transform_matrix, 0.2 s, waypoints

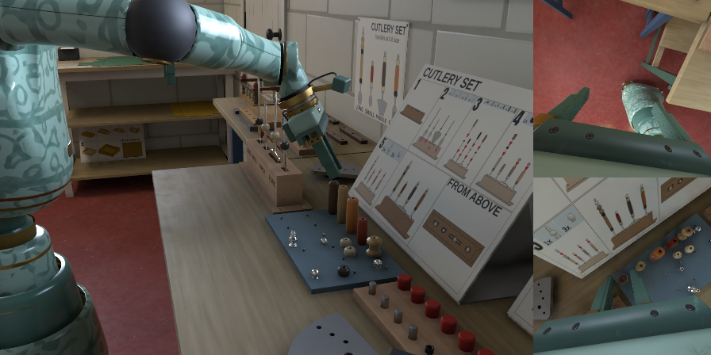R 631 -270 99, 43 -19 -88, -42 -91 -1, 29. L 387 317 190, 0 0 -100, 0 -100 0, 110. Base. Camera 295 -1134 402, 22 92 -33, 97 -24 -1
right matrix: 0.801 -0.415 0.432 0.631 -0.369 -0.910 -0.190 -0.270 0.472 -0.008 -0.882 0.099; gripper: 0.029
left matrix: 1.000 0.001 -0.001 0.387 0.001 -1.000 0.000 0.317 -0.001 0.000 -1.000 0.190; gripper: 0.110
base: 0.000 0.000 0.000

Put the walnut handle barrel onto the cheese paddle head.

right matrix: 0.801 -0.415 0.432 0.634 -0.369 -0.910 -0.190 -0.270 0.472 -0.008 -0.882 0.092
